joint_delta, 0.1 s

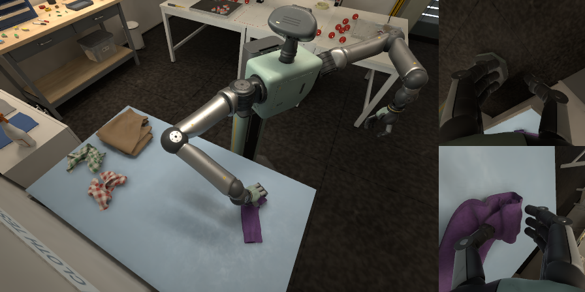R joints 91 81 -118 115 -50 22 26, 369 -288 845, -8 58 -81, -10 80 59, 48, tips 0 -34 145, 23 31 147, 0 32 147, -23 31 147. L joints 146 73 -143 121 -84 12 -62, 406 420 994, 0 0 -100, 97 -23 0, 43, tips 0 31 145, 23 -30 146, 0 -30 147, -23 -30 147. Torso joints 729. Base. Camera 649 -659 1824, -53 29 -80, 48 88 0

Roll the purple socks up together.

R515490510532458428534503t500499500i500502500m500501500r500502500 L500500500500500500500501t500500500i500500500m500500499r500500499 B500500500
